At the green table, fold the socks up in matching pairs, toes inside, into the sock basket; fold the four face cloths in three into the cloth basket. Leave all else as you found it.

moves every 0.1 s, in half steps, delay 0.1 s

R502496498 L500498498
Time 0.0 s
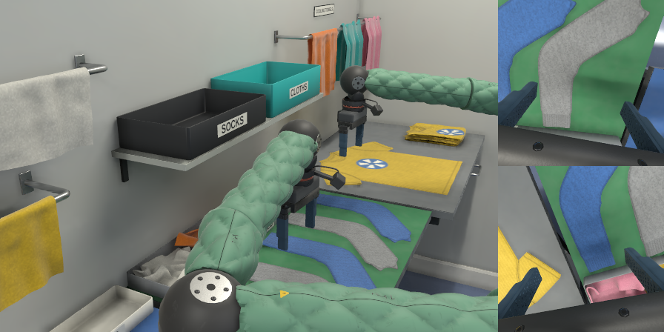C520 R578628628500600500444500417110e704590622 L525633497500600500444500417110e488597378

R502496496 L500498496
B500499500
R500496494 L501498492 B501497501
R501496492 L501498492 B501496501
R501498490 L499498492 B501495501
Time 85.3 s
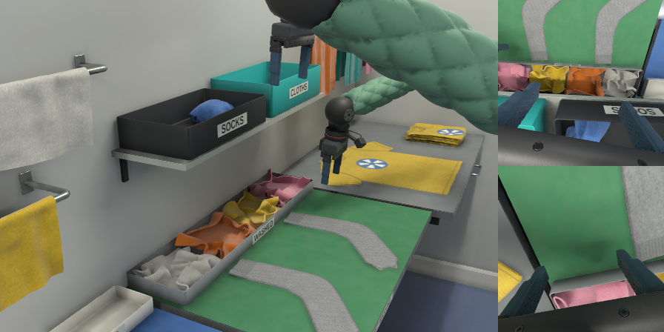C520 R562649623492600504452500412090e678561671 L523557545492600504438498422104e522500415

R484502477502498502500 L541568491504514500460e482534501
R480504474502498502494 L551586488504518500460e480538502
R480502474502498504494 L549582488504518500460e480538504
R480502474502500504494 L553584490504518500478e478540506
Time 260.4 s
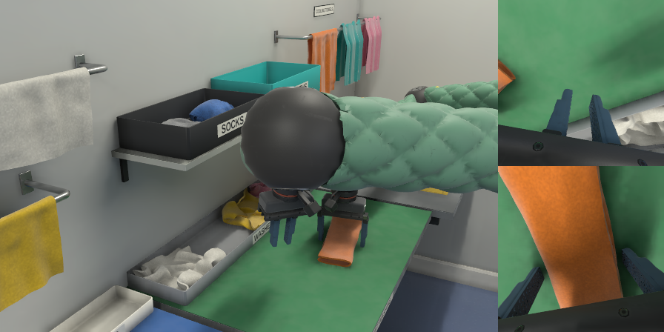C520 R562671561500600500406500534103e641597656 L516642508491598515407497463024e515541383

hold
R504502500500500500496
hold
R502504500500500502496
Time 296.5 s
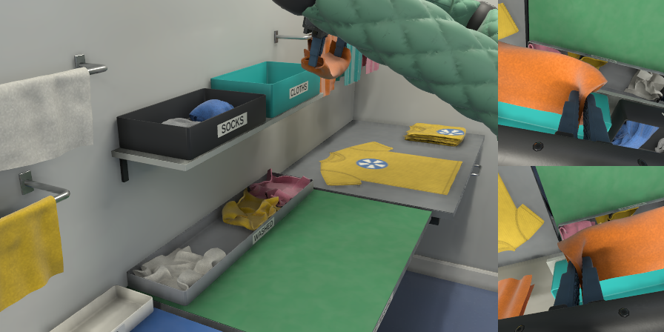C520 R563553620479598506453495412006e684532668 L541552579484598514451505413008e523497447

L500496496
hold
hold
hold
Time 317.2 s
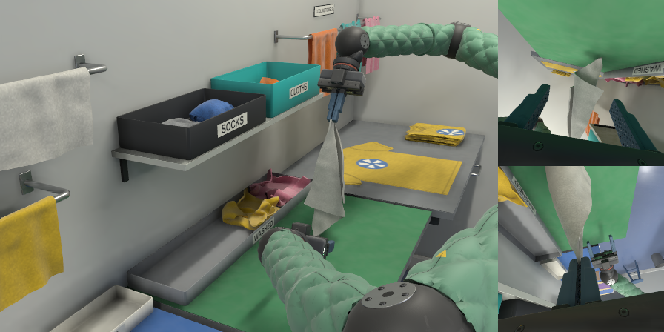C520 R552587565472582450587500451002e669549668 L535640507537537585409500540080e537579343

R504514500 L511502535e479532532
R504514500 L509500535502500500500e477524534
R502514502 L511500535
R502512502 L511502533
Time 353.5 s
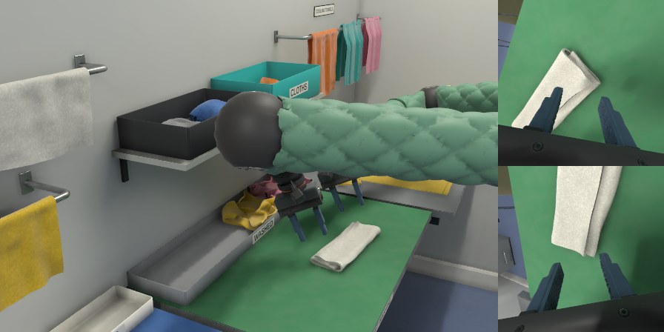C520 R572654580536593492408537514048e652597661 L540653536537593492408537512048e505550426

R504488496504472520500 L506486498505474516500
R505492494501472518500 L506492496503472512500e504480498
R507498493497470516500e508492503 L508496495501470508500
R507502493493468515500e514496505 L512502495498470504500
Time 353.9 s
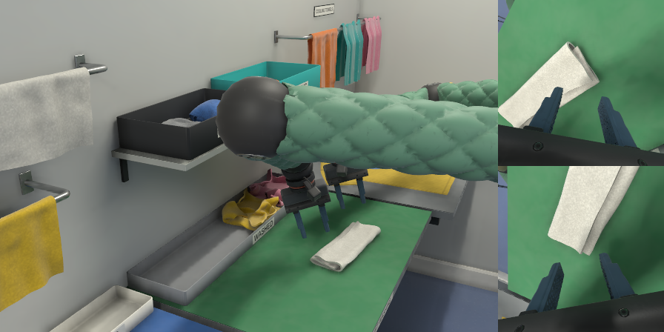C520 R572652580524597500403524495048e654595662 L540651536526596502404526494048e506544422

R507504493493468513500 L512504495498468502500
R509506493493470513500 L512504495500468502500
R509504493493470515500 L511504493500468502500
R509504491491468515500 L513504493498468502500
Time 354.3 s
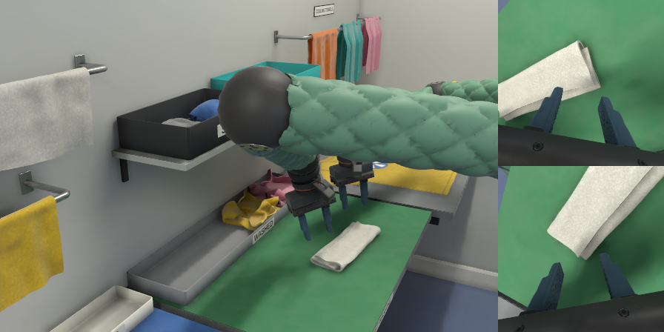C520 R574653578514599500405514472048e658594664 L542652535523597507407524472048e506542421

R511504491491468515500 L514504495498468502500
R511504491493468515500e528518504 L512504495500468502500
R509504491493468515500e528522502 L509504493500468502500
R507504491493468513500 L511504493498468502500
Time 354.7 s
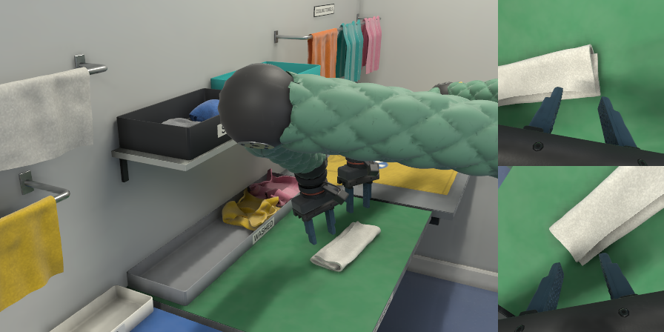C520 R576654577504600497414502450048e665596665 L545653534519597511416522451048e506541420

R509504491493468513500 L511504493498468502500e501496512
R511504491491470515500 L511504493500468502500e501496508
R511504491491470515500 L511504493500468502500
R509502491493468515500 L511504493498468502500
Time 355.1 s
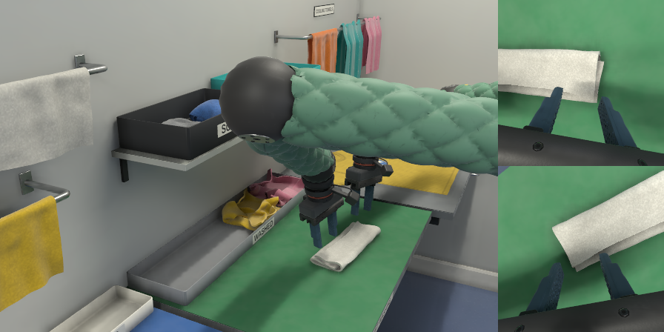C520 R577656576495599491428491431048e672598666 L547655533515598514429521432048e507538420

R509502489493470513500 L509504493498470502500e496522500
R505500494495482508500 L508502495500482502500e496526496
hold
hold
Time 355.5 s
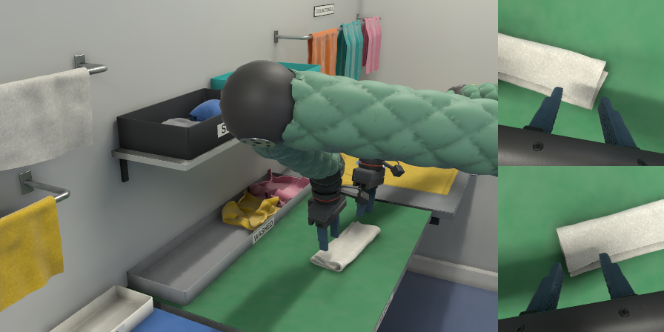C520 R579657574489598485444481420048e678598667 L549656532511598516444519420048e507540419

L500496498500500500500
R502502498 L502500498
R504516498 L502516496
R504534496 L502534494
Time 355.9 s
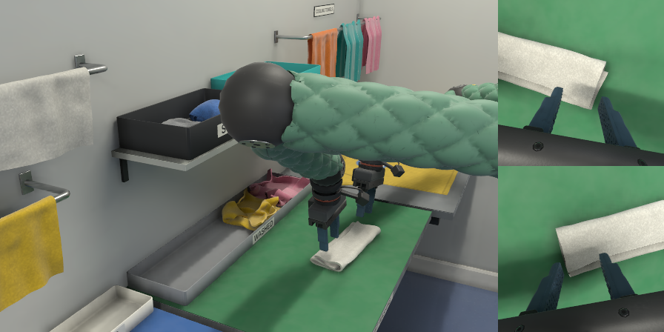C520 R579657574489598485444481420048e678598667 L549656532510598516444519419048e507540420

R504542496 L502544494
R504540496 L504542496
R502532498e496510496 L504534496
R502524498 L504526496e494540500
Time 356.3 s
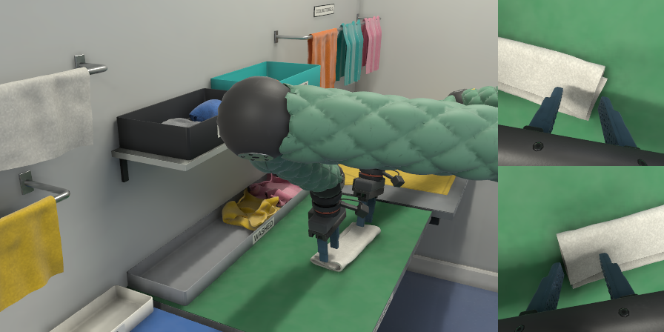C520 R579665574489598485444481420048e679602666 L549664532510598516444519420048e505546421

R502516498 L502520498e493546491
R502516496 L500518496e495542492
R500510498500500500497 L500510498e498530500
R502506498500500500509 Le498516500
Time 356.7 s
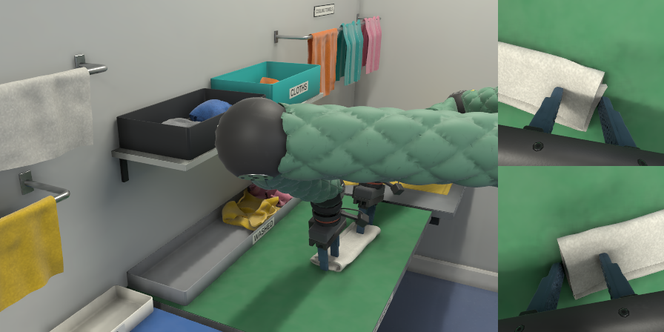C520 R580670574489598485444481420048e679603666 L549669532510598516444519419048e505553420

R500506498500500500490
R500506496500500500505
R500504496500500500506
hold
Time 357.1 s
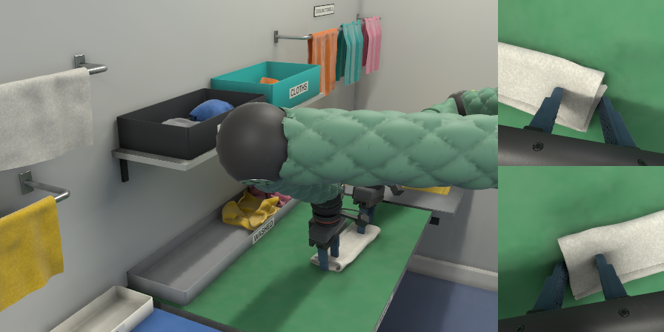C520 R580670574489598485444482420039e679603666 L549669532510598516444519419048e505554420

hold
hold
hold
R502504498498500500495 L500504498502500500495
hold
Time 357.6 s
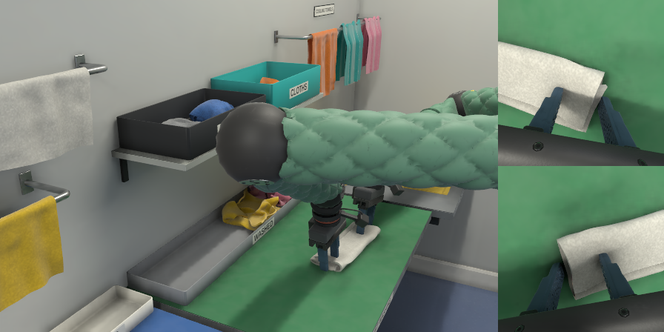C520 R580670574489598486443482419043e678603666 L549669532510598516444519419048e505554420

R500504498500500502495
L502504498500500500495
R500504498500500500495
L502502498500500500495
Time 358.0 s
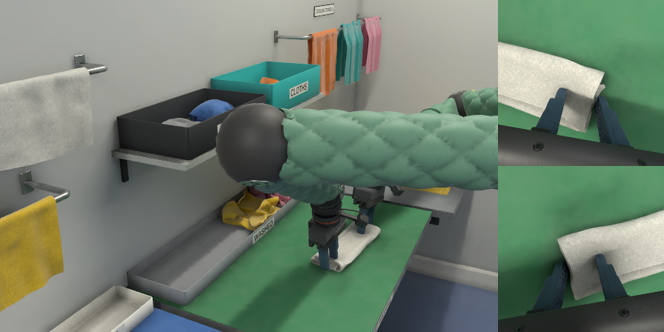C520 R580670574489598485444482420034e679603666 L549670532511598516444519419038e505555419

R502502498500500500495
L502502498500500500495
R502502500500500500495
L500502498500500500495
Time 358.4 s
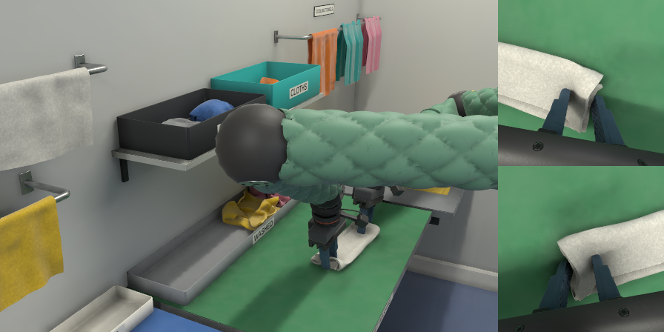C520 R579670574489598485444481420025e679603666 L549670532511598516444519419030e505555419

R504502502502500500495
L500502496500500502495
R504504502502500498495
L500504496498500502495
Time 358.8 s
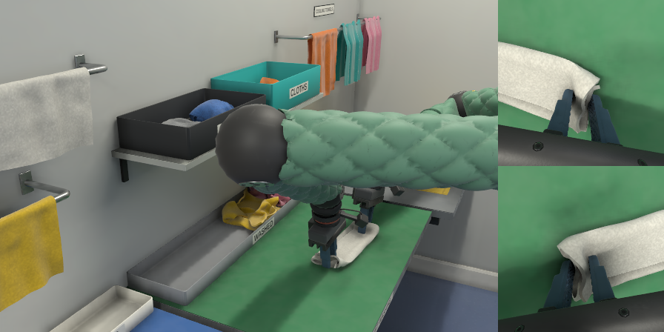C520 R579670573488598484444480420018e679604666 L549670532511598517444520420023e505555419

R504504504502500498495 L500504496498500500500
L500504496498500500495
R504504504504500498495
L500504496498500502495
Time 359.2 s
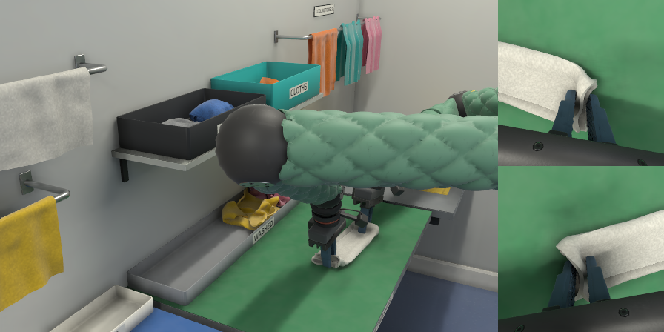C520 R579670573488598483444479420013e679604666 L549670532511598517444520420016e505555419

R506504505504500498496
L500504494498500500496
hold
L500504494498500502497
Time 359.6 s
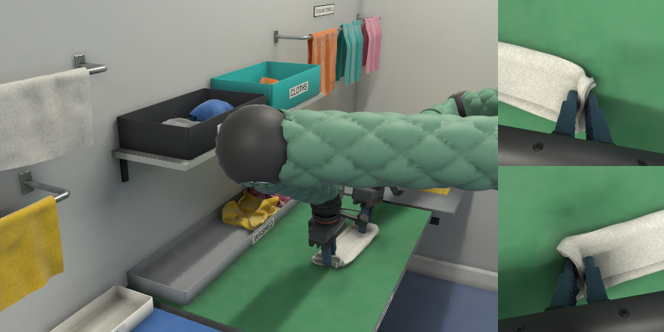C520 R579670573487598484444479420012e679604666 L549669532511598517444520420012e505555419

R506504505504500498497
R506504505504500496505 L500504494498498502497
L500504494498498500497
R506504505504500498505 L500504494498500500497
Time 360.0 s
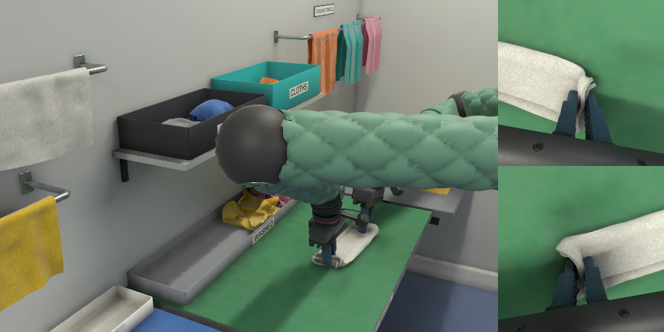C520 R579670573488598483444479420011e679604666 L549669532511598517444520420011e505555419

L500504494498500502497
R507504507504500498505 L500504494496500502497
hold
hold
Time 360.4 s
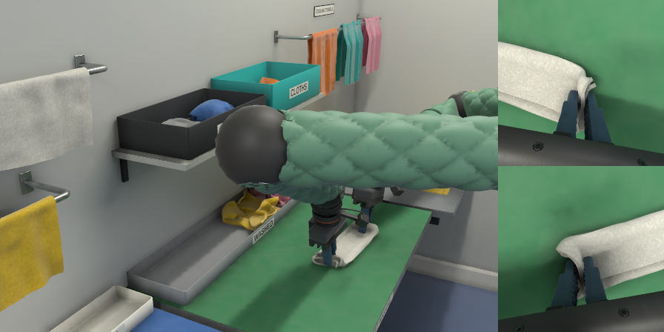C520 R579670573487598483444479420010e679604666 L549669532511598517444520420010e505555419

L497504492498500502497
hold
hold
R504492506504500496504 L500492494496498500497
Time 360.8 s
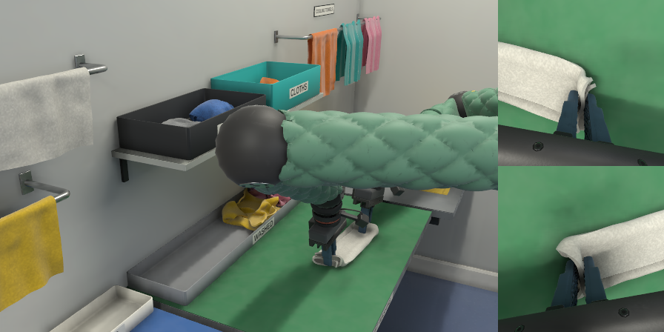C520 R579670573487598483444479420010e679604666 L549669532511598517444521420010e505555419

R504478504 L500478496496498500497
R502468504504498498504 L500468496498498502497e502480504
R502462502 L500462496498498502497e502476502
R502456504 L500458498498498502500e502476504
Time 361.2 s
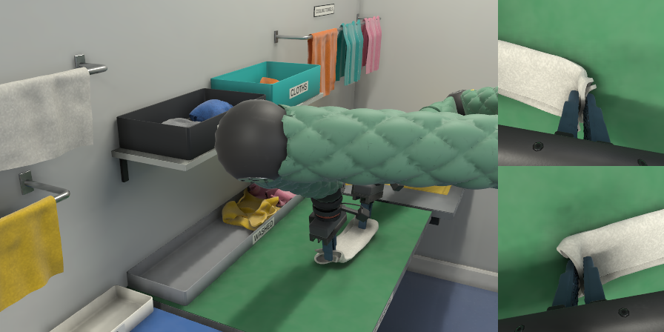C520 R579665573488598484445480419008e678603666 L550665533511598517445520419008e505553419

R503452510504498498504 L500452504498498502497e503474508
R500438524504496498500 L501438518498498502500e504466520
R499422538504496500500 L502422530496496504500
R500408548506496500500 L503408540
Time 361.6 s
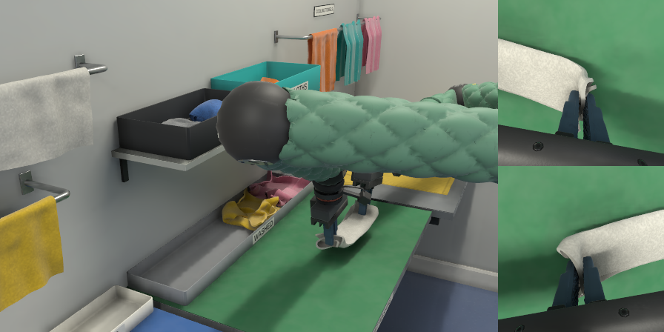C520 R578654576489598485446481418008e678598667 L550654536510598517446519418008e506546419

R500406552506496500500 L506406544498496504500e507450536
R500402554506496500500 L504402544498496506500e509446537
R500402554506498500500 L504402544497496506500e512444543
R500402552506498500500 L504402544496496504500e514444543
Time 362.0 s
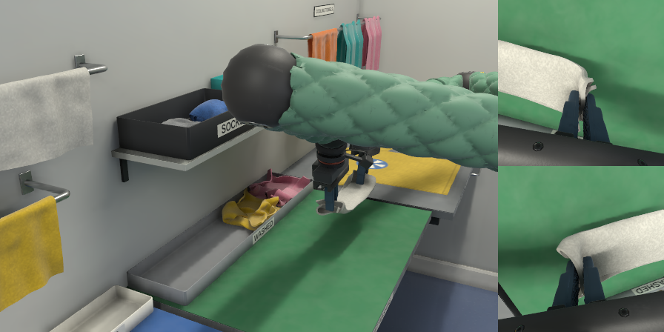C520 R578635587488599488448483416008e683587670 L551635546506599516447517417008e507535426

R500402552506496500500 L504402544498496504500
R498400554506496500500 L504402544498496504500
R498402552506496500500e508458505 L504404544496496504500e518450545
R500400554506496500500e508458503 L504400546497496506500
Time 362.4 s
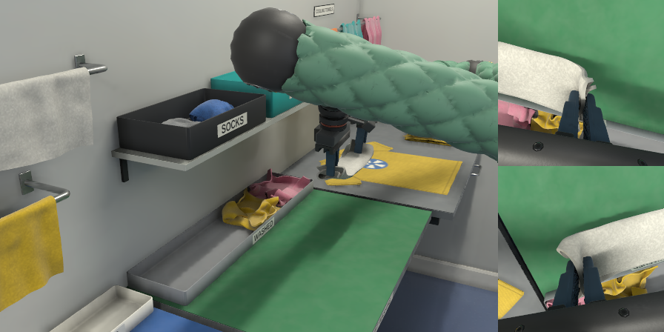C520 R577616598488599490450486415008e687578672 L552616556503599515449514415008e510524433

R500400554506496500500e504462502 L504400544498496506500
R498400550506496500500e500468502 L501402540498496504500
R494400547506498500500e492466501 L497402538496496504500
R487400539508498499500e478466500 L489400533496496504500
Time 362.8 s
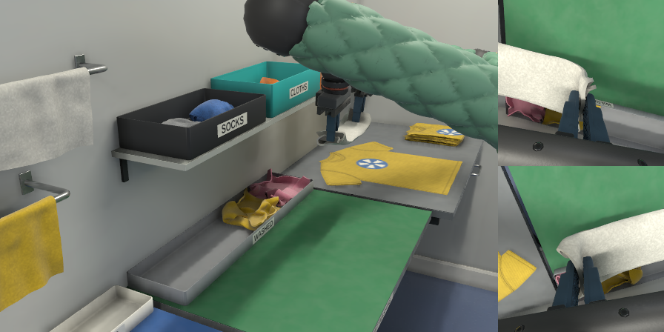C520 R577596609488599493452488413008e690570672 L552596566500599514451512414008e515512440

R481402532508498499500e464466497 L480402524497498506500e510482521
R474400524508500499500e454466496 L471400518e517470517
R472402520508500499500e449466494 L469404517496498504500e522464520
R472400522508500499500e449462492 L469400517497498506500e524462524
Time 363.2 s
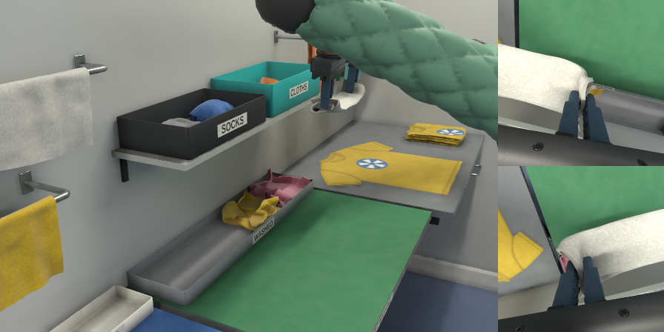C520 R572576615488599497452491413008e685562672 L548576572497599512451509413008e519504443

R472400522508500499500e449460490 L469402517495498506500e520470526
R472406522508500497500e449458488 L467406517e518474529
R468414525e461436487 L463414519496500504500e517480531
R458434526506500498500e469422485 L456434522494500502500e511492537
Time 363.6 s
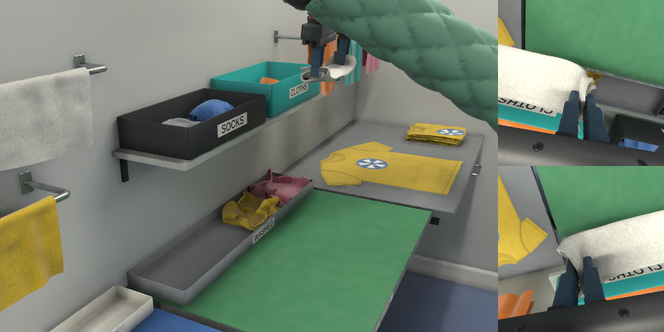C520 R565557620489599500452495412008e676553670 L541557577494599510452506413008e524496446

R452452528506500496500e472422482 L450454522e506502544
R448470530504500496500e464440481 L444472525494498500500e502512546
R446480530502500496500e457466483 L444482525494498498500e498518548
R448492530502500494500e449486484 L446494525494500497500e496522550
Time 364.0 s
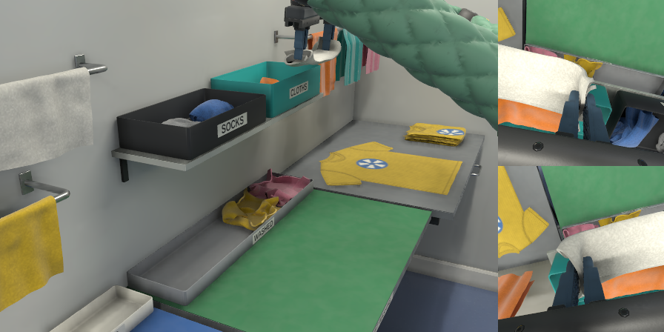C520 R554549626492600501452497412008e671538667 L531549583494600506452503412008e526494451

R450502530502500494500e451482484 L446502523
R452510528502500494500e454476482 L448510522496500498500
R452510528502500494500e452482482 L448512522494498497500
R452512528502500494500e446496482 L447512520494498497500
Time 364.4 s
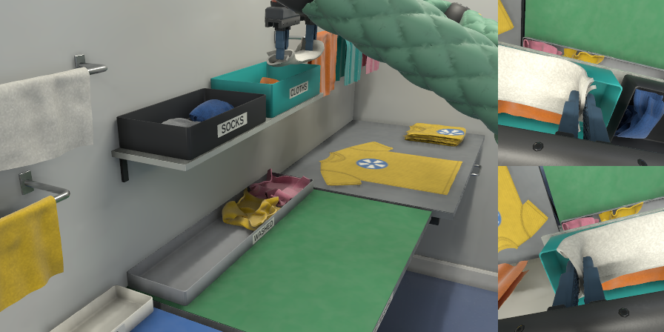C520 R543551632496600500452498412008e663533664 L520551589498600504451502413008e525498458

R454512528502500494500 L449514520496500498500
R471506516 L467508511496500498500
hold
R504494500
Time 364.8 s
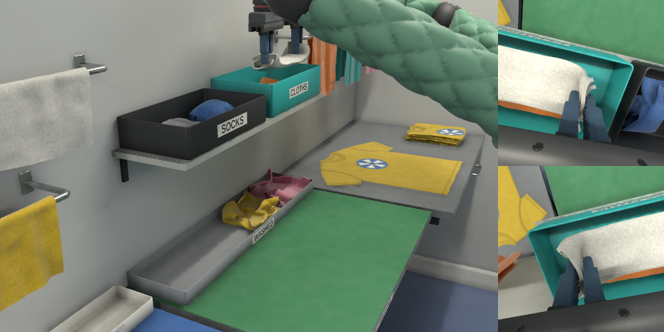C520 R535554637499600500452499412008e656532661 L511554594501600501452501412008e525503466

hold
hold
hold
hold
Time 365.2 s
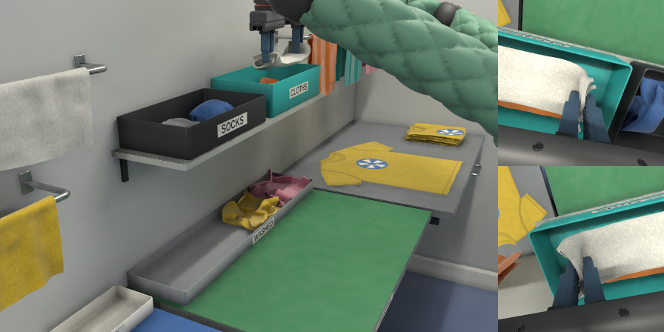C520 R536553636499600500452499412008e656532661 L512553593500600501452501412008e525502466

R500524502 L498526496
R502550500 L498552494
R502564500 L498566494e487536517
R502564502 L498562494e489532517
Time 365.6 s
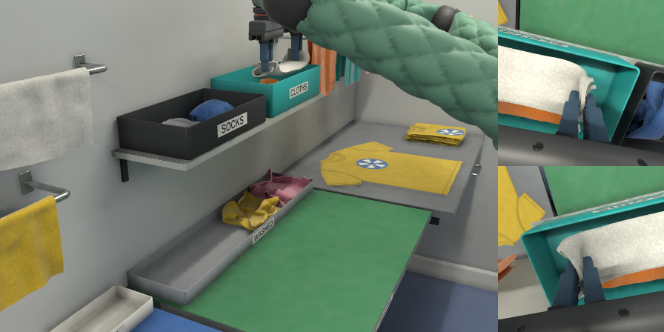C520 R535561637499600500452500412008e656535662 L511561594500600501452501412008e523505466

R502560502 L500560496e488538519
R504558500 L500558494e488538519
R504548500 L498550494
R504540500 L500540494
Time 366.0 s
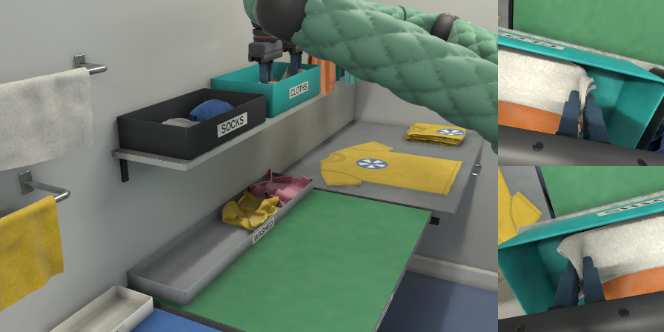C520 R535574637499600500452500412008e657541664 L511574594500600501452501412008e521510466

R502534502 L500536494
R502528502e490514499 L499528492
R504516500 L499516492
hold
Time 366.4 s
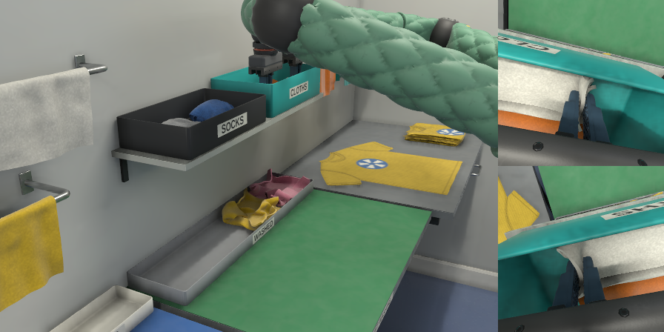C520 R535581637499600500452499412008e658544665 L511581594500600501452501412008e519514466

R504498500502500498500
hold
hold
R504498500502500500540 L498498494498500502540
R504498500502500500540 L498498494498500502540
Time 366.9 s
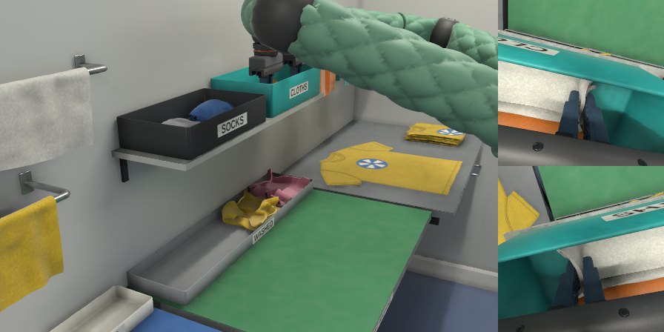C520 R535581637499600500452500412008e658544665 L511581594500600501452501412008e519515466

R504496502502500498540 L500496494500500502540
R502496498502500498529 L502496496500500500527
L502496496
hold
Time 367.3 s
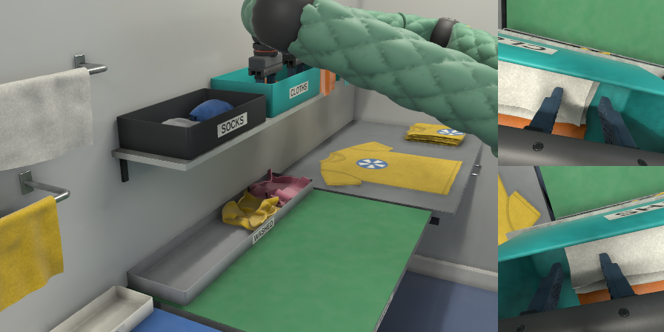C520 R535581638500600500452500412050e658544665 L511581594500600501452500412047e519514466

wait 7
L502496496
hold
hold
hold
R502484498 L502484496
R502470498 L502470494e505498516
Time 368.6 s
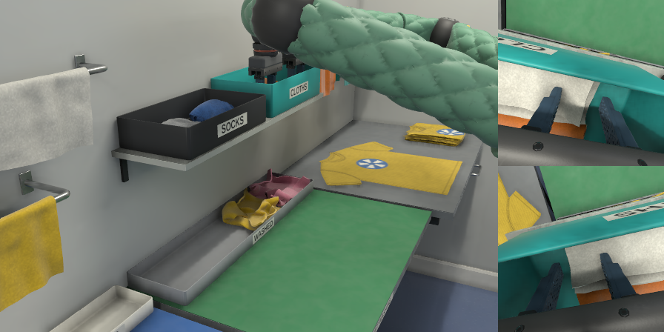C520 R535582637500600501452501412050e658544665 L511581593500600500452500412050e519514466

R504458498 L502460494
R504456496500500502500 L502456494500500502500
R504450496500500504500 L503450494502500504500
R504442496502500504500 L503442494502500504500
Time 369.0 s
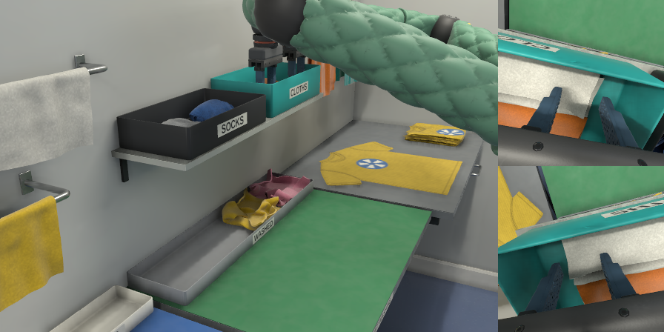C520 R535575638499600501452500412050e658541664 L511575593499600500452500412050e520511465

R505436494504500504500e489478493 L505438494502500504500e513482511
R505434494504500506500e491474493 L505434494502500506500e515476511
R507432493502500506500e493478493 L507434493504500506500e513478509
R507438493502500506500e491482493 L507436493504500506500
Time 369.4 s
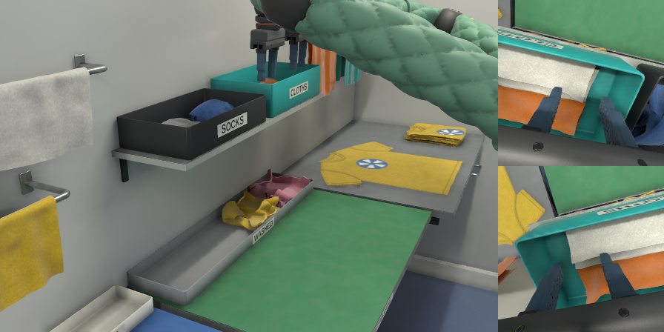C520 R536563637496600503452501412050e659536663 L512563592496600502452500412050e523504463

R505460494 L506460496
R502484496 L502484496
hold
hold
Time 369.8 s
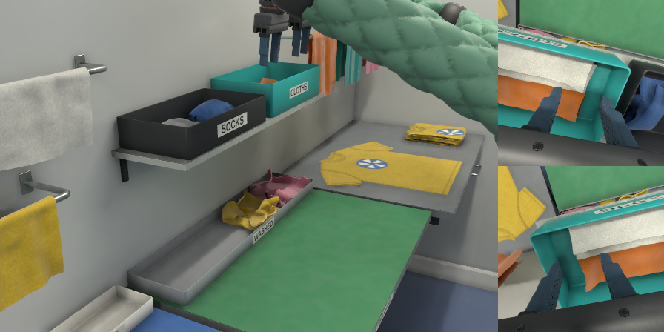C520 R537554637493600504452500412050e660533663 L513554592494600504452500412050e525500462

hold
hold
R505492494 L506494496
R505492494 L506494496
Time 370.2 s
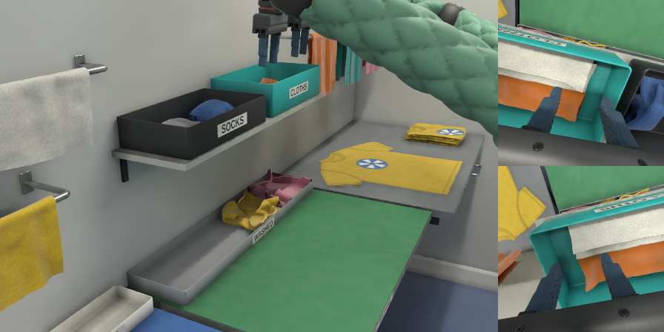C520 R537555637494600504452500412050e660533663 L512554592494600504452500412050e525500462

R502494494
hold
L500498496
hold
